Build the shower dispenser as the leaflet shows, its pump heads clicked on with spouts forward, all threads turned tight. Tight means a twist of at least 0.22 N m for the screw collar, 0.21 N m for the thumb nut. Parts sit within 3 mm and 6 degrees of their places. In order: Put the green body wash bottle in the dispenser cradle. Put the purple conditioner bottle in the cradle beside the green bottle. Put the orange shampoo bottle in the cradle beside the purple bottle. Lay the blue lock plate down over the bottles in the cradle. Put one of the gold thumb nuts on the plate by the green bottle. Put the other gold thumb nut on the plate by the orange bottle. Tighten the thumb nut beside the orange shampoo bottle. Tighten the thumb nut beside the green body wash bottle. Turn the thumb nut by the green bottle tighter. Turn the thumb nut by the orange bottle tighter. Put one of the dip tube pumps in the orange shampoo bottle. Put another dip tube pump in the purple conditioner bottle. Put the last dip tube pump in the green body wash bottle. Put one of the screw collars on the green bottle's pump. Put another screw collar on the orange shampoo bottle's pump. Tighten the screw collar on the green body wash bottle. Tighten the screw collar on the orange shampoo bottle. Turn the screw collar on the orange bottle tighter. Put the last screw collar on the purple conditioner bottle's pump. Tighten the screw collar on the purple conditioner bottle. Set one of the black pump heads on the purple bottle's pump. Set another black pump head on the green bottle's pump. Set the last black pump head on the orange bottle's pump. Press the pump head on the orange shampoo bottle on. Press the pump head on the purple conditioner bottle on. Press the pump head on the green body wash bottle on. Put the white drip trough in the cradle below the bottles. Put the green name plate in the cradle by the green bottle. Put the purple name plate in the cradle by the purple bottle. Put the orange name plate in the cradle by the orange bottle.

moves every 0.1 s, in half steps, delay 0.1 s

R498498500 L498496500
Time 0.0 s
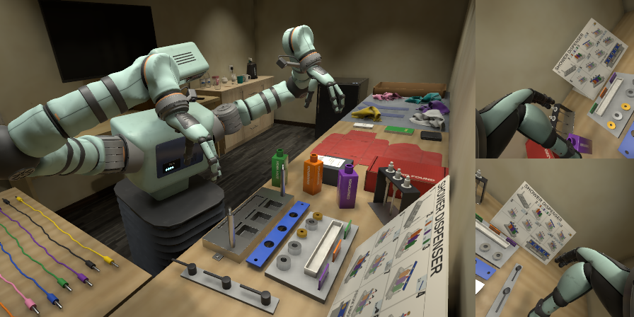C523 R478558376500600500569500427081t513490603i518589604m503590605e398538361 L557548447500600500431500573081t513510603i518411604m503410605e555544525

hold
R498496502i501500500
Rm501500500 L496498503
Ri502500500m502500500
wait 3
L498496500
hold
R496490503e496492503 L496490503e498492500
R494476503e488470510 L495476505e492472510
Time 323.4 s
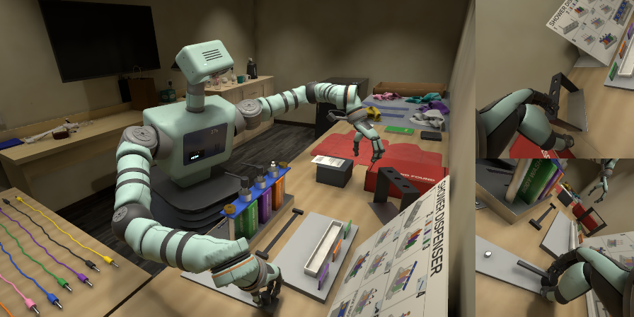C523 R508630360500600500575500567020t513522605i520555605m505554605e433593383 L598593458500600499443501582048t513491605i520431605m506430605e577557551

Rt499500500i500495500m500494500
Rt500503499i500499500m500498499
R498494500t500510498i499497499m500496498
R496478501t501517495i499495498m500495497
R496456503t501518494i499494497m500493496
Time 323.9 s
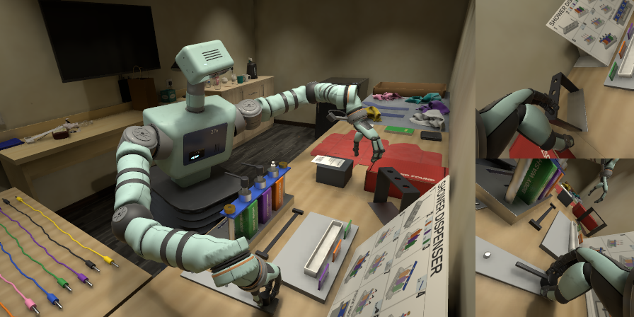C523 R508630360500600500575500567017t513522605i520552606m505552606e433593383 L598593458500600499443501582048t513491605i520431605m506430605e577557551

R496430503t502518494i499492497m499491496
R498412502t501516495
R499402504
R500398508
R502402524
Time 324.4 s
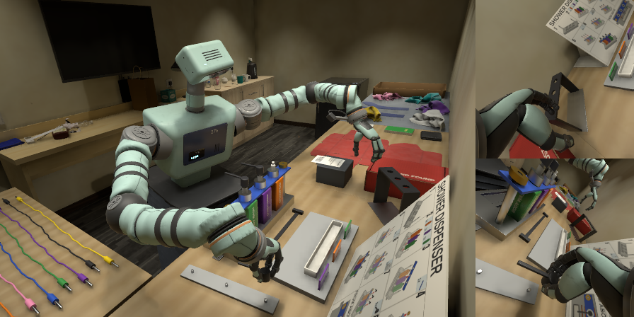C523 R508611360500600500575500567014t513525604i521552605m505551605e433583381 L598593458500600499443501582048t513491605i520431605m506430605e577557551

R504410542
R506424562500502500500
R508438578500504500500
R513452589502504500500
R513460593
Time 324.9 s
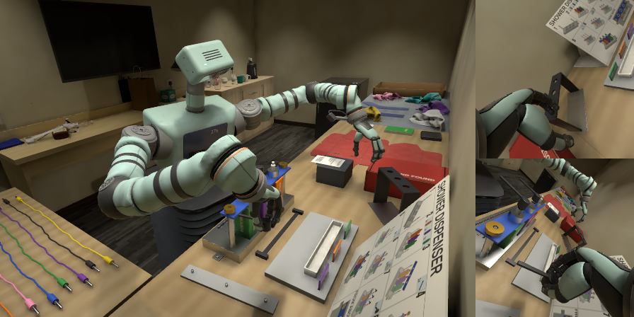C523 R510588373500600499576501565014t513525604i521552605m505551605e432573379 L598593458500600499443501582048t513491605i520431605m506430605e577557551

R514468597502504500500
R514476599
R514480599502504498500
R514480599502504498500
R513480599502504500500
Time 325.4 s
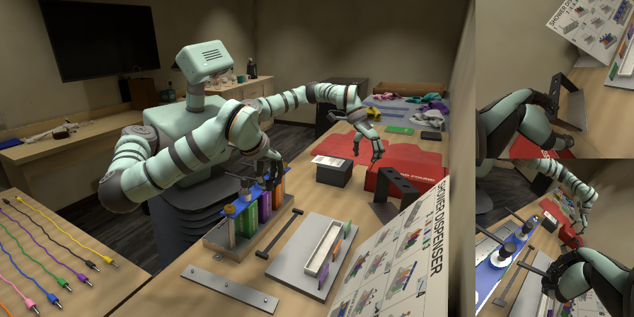C523 R515580402500600499578501562014t513525604i521552605m505551605e435569380 L598593458500600499443501582048t513491605i520431605m506430605e577557551

R513482601502504500500
R515482601
R514482599502504500500
R514480599t502515495i498491497
R512484595502504498500
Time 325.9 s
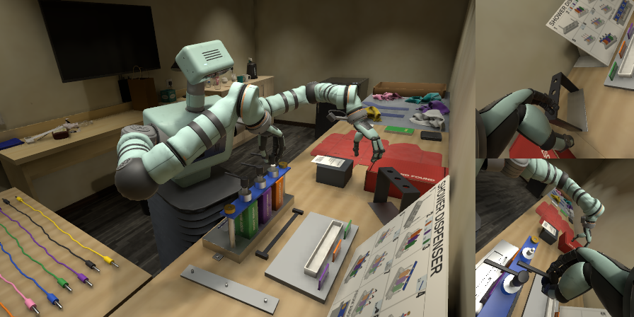C523 R519576427500600499580501559014t513525604i521552605m505551605e443563383 L598593458500600499443501582048t513491605i520431605m506430605e577557551

R509502580
R507520560500502500500
R502532532
R498534509
R496520499
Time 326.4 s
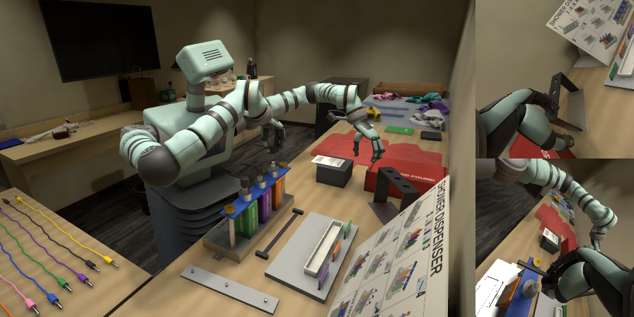C523 R522580447500600499582501557014t513525604i520552605m505551605e452562387 L598593458500600499443501582048t513491605i520431605m506430605e577557551

hold
R498498500
hold
Rt501517495i498490497
R498504500t501518494m500491496
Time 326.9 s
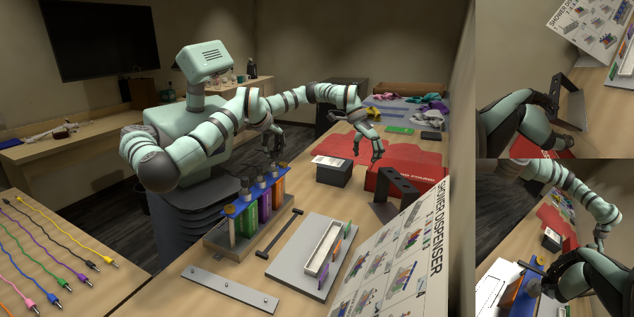C523 R522582446500600499582501557014t513525604i520552605m505551605e452563387 L598593458500600499443501582048t513491605i520431605m506430605e577557551

R498512500e502524500
R498512500e502524500
R498506500
R498504498
R498504498
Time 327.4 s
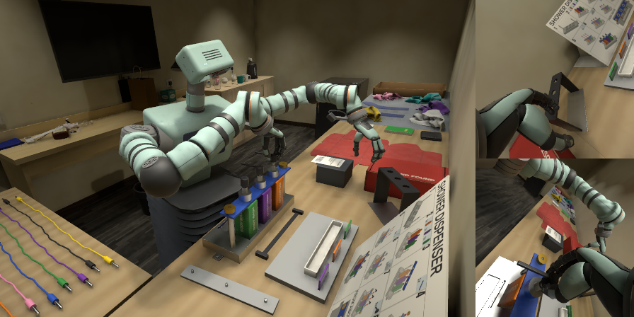C523 R522585446500600500582500557014t513525604i520552605m505551605e453566387 L598593458500600499443501582048t513491605i520431605m506430605e577557551

R498502500
R496498503
R496498503
R496500503
R496500501
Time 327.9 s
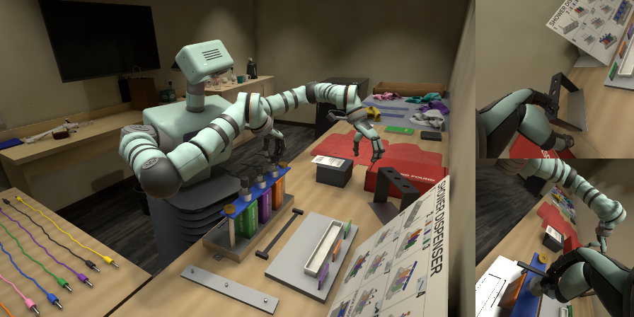C523 R522585446500600499582500557013t513525604i520552605m505551605e453567387 L598593458500600499443501582048t513491605i520431605m506430605e577557551

R496500499
hold
R498502500
R498504500
R498504500
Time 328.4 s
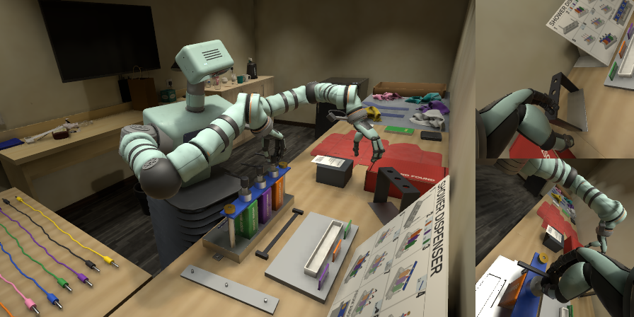C523 R522586446500600499582500557013t513525604i520551605m505551605e452567387 L598593458500600499443501582048t513491605i520431605m506430605e577557551

R498506500
R498508500
hold
hold
R498504500500508500500
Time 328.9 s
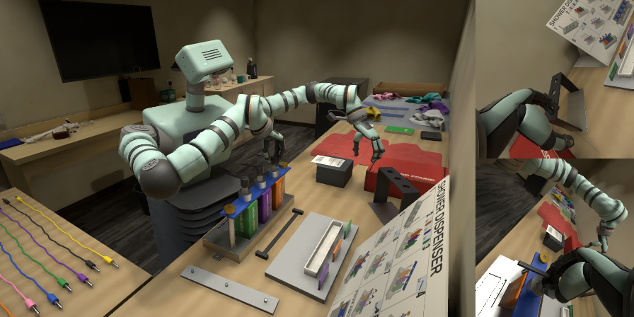C523 R522587446500600499582500557013t512525604i520551605m505551605e452568387 L598593458500600499443501582048t513491605i520431605m506430605e577557551

R498504500500516500500t503517495
R496504501500512500500
hold
hold
Rt502512497i498493498m500494498
Rt501504499i499498499m500498499
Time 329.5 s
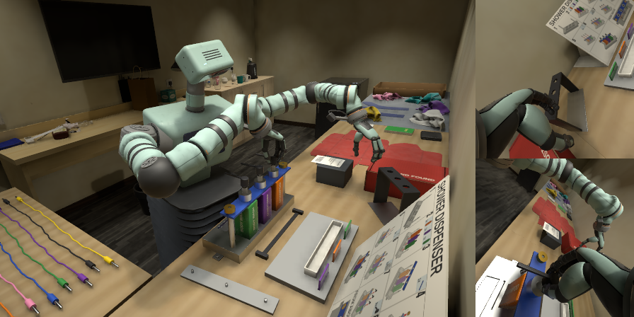C523 R522587446500600500586500551014t512525604i520551605m505551605e452566387 L598593458500600499443501582048t513491605i520431605m506430605e577557551

Rt500499500i500501500m500501500
Rt500499500i500501500
R498502498t500499500i500502500m500502500
Rt500498500i500503500m500503500
Rt500495500i500507500m500507500
Rt501491500i500511500m500511500
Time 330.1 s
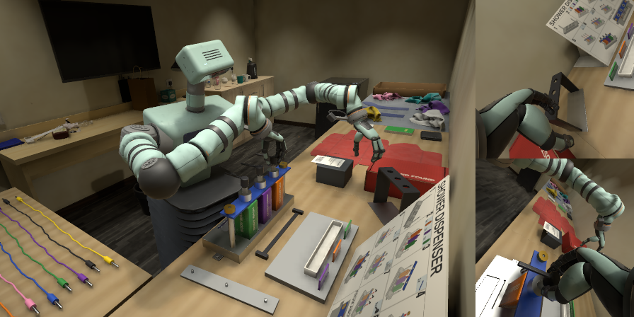C523 R522587446500600500586500551020t512522604i520554605m505554605e452567387 L598593458500600499443501582048t513491605i520431605m506430605e577557551

Rt501493500i500508500
Rt501496500m501505500
Rt500499500
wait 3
R496494501
R496482501
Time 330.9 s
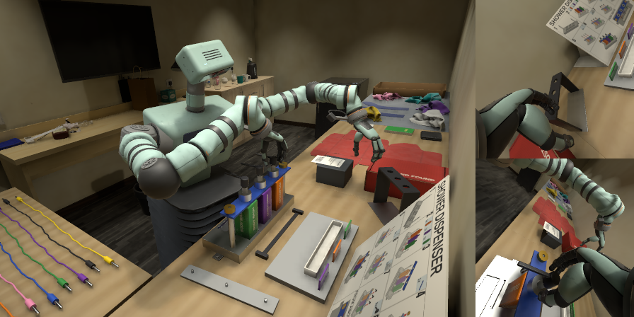C523 R522587446500600500586500551036t513515604i520563605m505563605e452567387 L598593458500600499443501582048t513491605i520431605m506430605e577556551

R496468501
R496462501502506500500
R496460501502512500500
R496468501500514500500
R494480501500512500500
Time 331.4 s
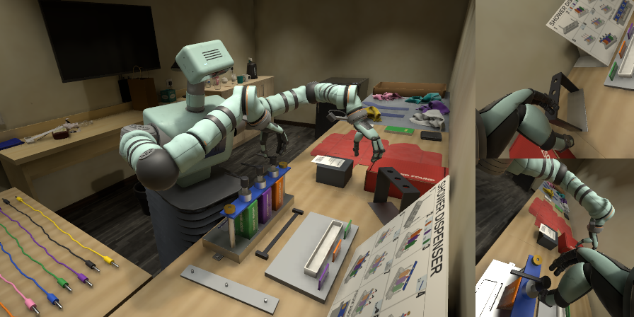C523 R522580446500600500588500547036t513515604i520563605m505563605e452560387 L598593458500600499443501582048t513491605i520431605m506430605e577556551

hold
hold
hold
hold
R496506501t500503500i500498500m500498500
R496512501t500506500i500496500m500496500
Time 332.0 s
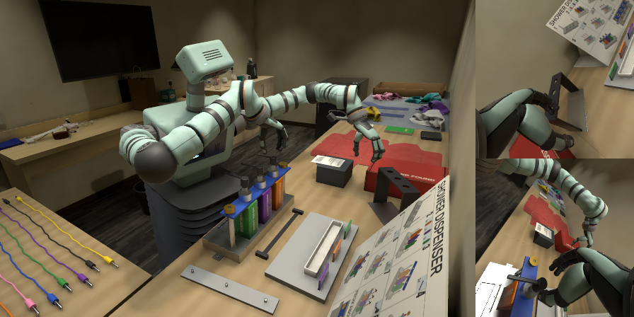C523 R522578446500600500591500542036t513515604i520563605m505563605e451558387 L598593458500600499443501582048t513491605i520431605m506430605e577557551

R498508500i500496500m500496500
Rt500505500i500496500m500496500
Rt500504500i500496500m500496500
Rt500504500i500496500m500496500
Rt500504500i500496500m500496500
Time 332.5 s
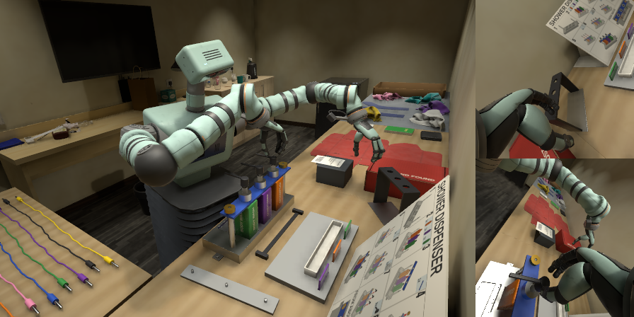C523 R522580446500600500591500542024t513521604i520558605m505558605e451559387 L598593458500600499443501582048t513491605i520431605m506430605e577557551

Rt500504500i500496500m500496500
Rt500504500i500496500m500496500
Rt500504500i500496500m500496500
Rt500504500i500496500m500496500
Rt500504500i500496500m500496500
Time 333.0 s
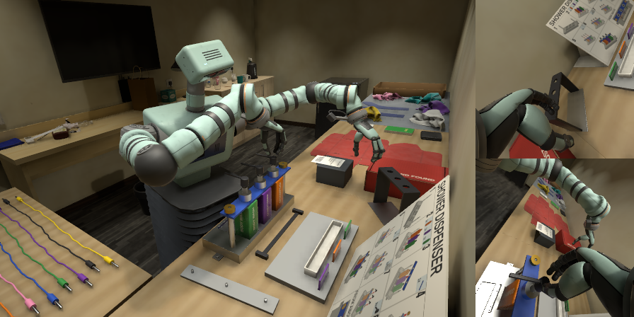C523 R522580446500600500591500542013t513527605i520552605m505552605e451559387 L598593458500600499443501582048t513491605i520431605m506430605e577557551

Rt500504499i500498500m500498500
R496498501t500502500i500498500m500498500
R496502501t500505498i499498499m500498499
R498506500t501511496i499495498m500495498
R498508500t500502500i500499500m500499500
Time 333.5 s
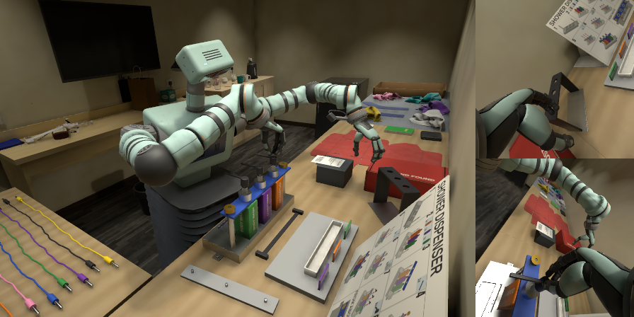C523 R522580446500600500591500542004t513532604i520548605m505548605e451559387 L598593458500600499443501582048t513491605i520431605m506430605e577557551

R496506499t500505498i500497499m500497499
R496506499t500504498
R496510499t499493502i500502501m500502501
R496512499t499491503m500504502
R495516497500502500500t499493502i500504501m500504502
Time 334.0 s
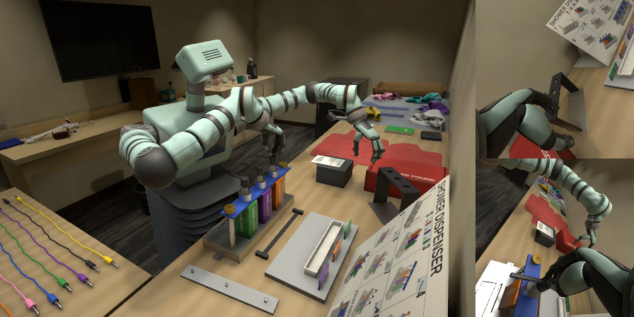C523 R522582446500600500591500542000t513537602i520545604m505545603e451561387 L598592458500600499443501582048t513491605i520431605m506430605e577556551

R497518496t500502499i500501500m500500501
R497514496t501510497i500497499m500496499 L498496498
Rt502513495i499495499m500494498
Rt502515494i499494498m499494497
Rt501509496i499496499m499497498
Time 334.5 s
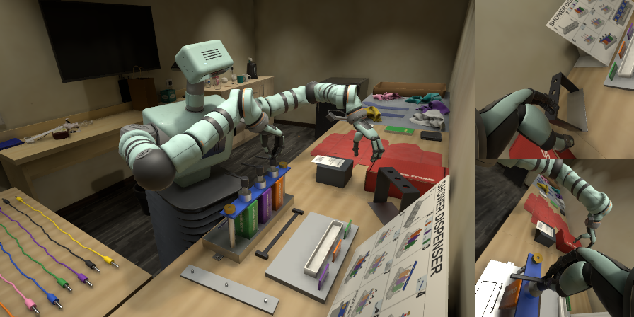C523 R521583446501600501591499541000t513538602i519544604m505544603e450562386 L598592458500600499443501582048t513491605i520431605m506430605e577557551

Rt501505499i500499500m500499500
Rt501502499m501500500
Rt501501500i500501501
Rt501498501i500502501m500501501
Rt500498501m500502501
Rt500497501
